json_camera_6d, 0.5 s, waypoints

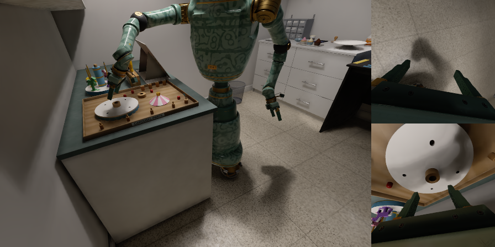R -374 -153 879, -44 72 53, -8 56 -82, 72. L 664 -48 1243, 39 90 21, -12 27 -95, 110. Base. Camera 1233, -6 -83 -55
{"right": {"position": [-0.374, -0.153, 0.879], "rotation": [0.893, 0.407, 0.195, -0.076, 0.561, -0.824], "gripper": 0.072}, "left": {"position": [0.664, -0.048, 1.243], "rotation": [0.914, -0.347, -0.211, -0.116, 0.275, -0.954], "gripper": 0.110}, "base": [0.000, 0.000, 0.000]}

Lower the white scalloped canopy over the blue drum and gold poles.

{"right": {"position": [-0.373, -0.134, 0.887], "rotation": [0.893, 0.407, 0.195, -0.075, 0.560, -0.825], "gripper": 0.072}, "left": {"position": [0.664, -0.048, 1.243], "rotation": [0.914, -0.347, -0.211, -0.116, 0.275, -0.954], "gripper": 0.110}, "base": [0.000, 0.000, -0.001]}
